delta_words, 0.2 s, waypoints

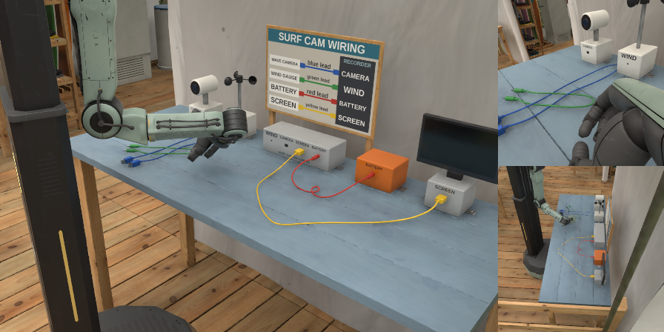R -180 640 1445, -63 77 10, 17 0 99, 0, tips 22 42 129, 24 71 130, 8 52 90, -13 48 80. Base. Camera 1491, 0 42 91, 100 0 0

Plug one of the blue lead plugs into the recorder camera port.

R left 37 down 1 away 17 ccw 13 open 1t500499500i500500500m500500500r500500500 B500500500
